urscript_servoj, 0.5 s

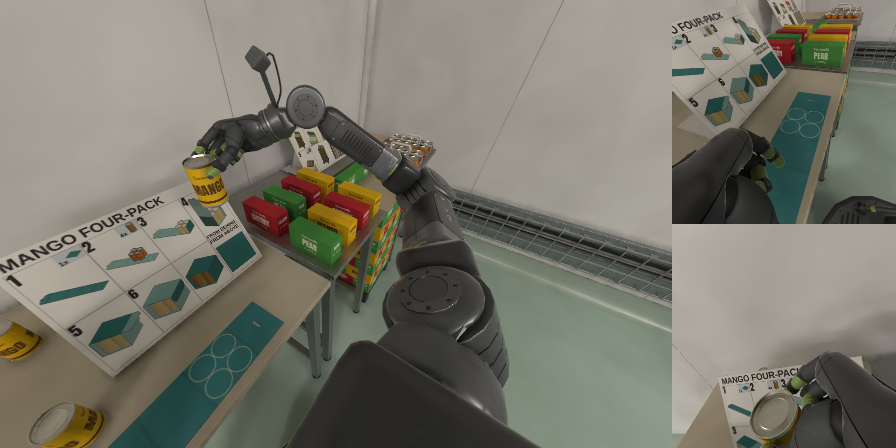R joints 60 73 -28 108 102 -58 59, 474 -262 386, 10 84 -53, 99 -12 0, 32, tips 14 13 124, 15 76 126, 6 45 62, -10 43 56, -22 42 51. L joints 31 68 -32 131 100 -62 8, 289 156 143, -37 -33 -87, -66 75 0, 48, tips 15 -4 125, 15 -89 126, 6 -44 75, -10 -40 66, -22 -39 60. Torso joints 296. Base. Head -56 39. Camera 56 -72 577, 41 -65 -64, -83 -55 3
servoj([1.0551, 1.2707, -0.4928, 1.8868, 1.7853, -1.0199, 1.0221]) # right
rq_move(169) # right
set_thumb([0.014, 0.013, 0.124]) # right
set_index([0.015, 0.076, 0.126]) # right
set_middle([0.006, 0.045, 0.062]) # right
set_ring([-0.010, 0.043, 0.056]) # right
set_little([-0.022, 0.042, 0.051]) # right
servoj([0.5443, 1.1953, -0.5569, 2.2846, 1.7497, -1.0849, 0.1464]) # left
rq_move(129) # left
set_thumb([0.015, -0.004, 0.125]) # left
set_index([0.015, -0.089, 0.126]) # left
set_middle([0.006, -0.044, 0.075]) # left
set_ring([-0.010, -0.040, 0.066]) # left
set_little([-0.022, -0.039, 0.060]) # left
set_torso([0.296])
set_base([0.000, 0.000, 0.0000])
set_head([-0.9829, 0.6757])

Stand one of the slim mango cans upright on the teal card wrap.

servoj([1.0596, 1.2671, -0.4943, 1.8866, 1.7822, -1.0234, 1.0254]) # right
rq_move(210) # right
set_thumb([0.018, 0.034, 0.121]) # right
set_index([0.017, 0.055, 0.121]) # right
set_little([-0.021, 0.041, 0.052]) # right
servoj([0.5424, 1.1967, -0.5563, 2.2837, 1.7509, -1.0833, 0.1442]) # left
set_index([0.015, -0.090, 0.125]) # left
set_little([-0.022, -0.039, 0.059]) # left
set_base([-0.002, 0.079, -0.2940])
